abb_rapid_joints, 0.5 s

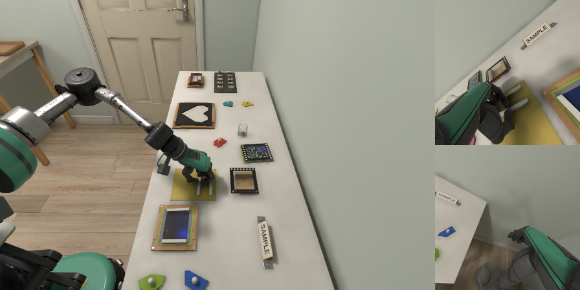R joints 127 35 -70 98 73 -104 64, 572 -98 1044, 0 -1 -100, 99 -11 0, 96, tips 15 -12 123, 21 106 124, 4 106 125, -13 107 122, -28 104 102. L joints -30 104 46 110 67 -58 55, 587 377 805, -1 1 -100, -97 -26 0, 0, tips 17 -36 106, 19 -55 108, 6 -43 68, -10 -40 61, -21 -40 55. Torso joints 102. Base. Camera 730 -74 1410, -14 72 -68, 98 20 1
T_ROB_R: MoveAbsJ [126.9,34.7,-70.5,98.0,73.4,-103.5,63.5], vmax, fine, tool0;
T_ROB_R: g_MoveTo 96.0;
T_ROB_R: Set_thumb [15.0,-12.1,123.1];
T_ROB_R: Set_index [21.1,105.7,124.2];
T_ROB_R: Set_middle [4.0,106.3,125.3];
T_ROB_R: Set_ring [-12.5,106.7,121.6];
T_ROB_R: Set_little [-28.1,104.4,102.2];
T_ROB_L: MoveAbsJ [-30.5,104.0,45.5,109.8,66.9,-58.3,55.0], vmax, fine, tool0;
T_ROB_L: g_MoveTo 0.0;
T_ROB_L: Set_thumb [17.3,-35.6,105.8];
T_ROB_L: Set_index [19.0,-55.0,108.3];
T_ROB_L: Set_middle [6.0,-43.5,68.3];
T_ROB_L: Set_ring [-9.7,-40.1,60.7];
T_ROB_L: Set_little [-21.0,-40.1,54.8];
Set_torso [102.4];
Set_base [0.0,0.0,0.0];

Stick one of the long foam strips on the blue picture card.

T_ROB_R: Set_thumb [14.9,-12.0,123.1];
T_ROB_L: MoveAbsJ [-29.5,112.3,47.3,112.7,68.8,-61.8,64.2], vmax, fine, tool0;
T_ROB_L: g_MoveTo 0.5;
T_ROB_L: Set_thumb [18.3,-39.5,104.9];
T_ROB_L: Set_index [19.5,-51.9,106.6];
T_ROB_L: Set_middle [6.0,-44.0,66.7];
T_ROB_L: Set_ring [-9.7,-40.6,60.1];
T_ROB_L: Set_little [-21.4,-40.5,53.6];
Set_base [-0.1,0.0,0.0];
